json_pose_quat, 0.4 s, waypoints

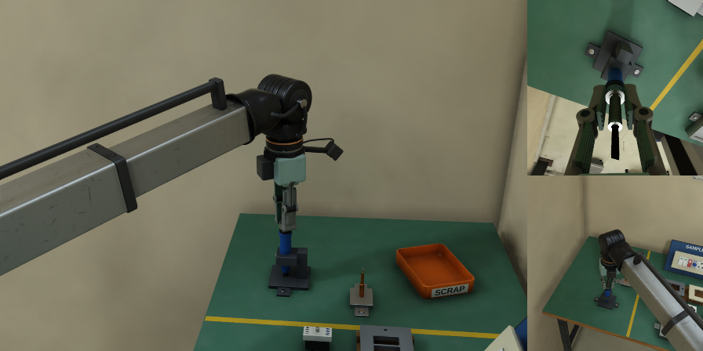R 692 -546 931, 0 0 -100, -89 -46 0, 19. Camera -247 -640 1459, 90 13 -42, 13 -99 -3
{"arm": {"position": [0.692, -0.546, 0.931], "rotation": [0.001, 0.854, -0.520, 0.000], "gripper": 0.019}}

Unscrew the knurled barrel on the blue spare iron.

{"arm": {"position": [0.692, -0.546, 0.933], "rotation": [0.001, 0.896, -0.444, 0.001], "gripper": 0.000}}
